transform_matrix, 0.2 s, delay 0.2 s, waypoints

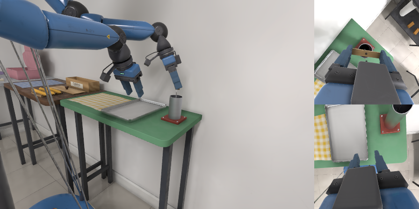R 340 -183 135, 49 7 -87, 13 -99 0, 47. L 492 -291 169, 23 -35 -91, -83 -56 0, 83. Camera -129 -643 289, 77 56 -30, 60 -80 5
right matrix: 0.860 0.125 0.494 0.340 0.106 -0.992 0.066 -0.183 0.498 -0.004 -0.867 0.135; gripper: 0.047
left matrix: 0.511 -0.827 0.234 0.492 -0.749 -0.562 -0.350 -0.291 0.421 0.003 -0.907 0.169; gripper: 0.083

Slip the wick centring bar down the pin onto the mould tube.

right matrix: 0.864 0.113 0.491 0.340 0.096 -0.994 0.059 -0.183 0.495 -0.004 -0.869 0.135
left matrix: 0.518 -0.822 0.238 0.493 -0.744 -0.570 -0.349 -0.290 0.422 0.004 -0.906 0.169; gripper: 0.073
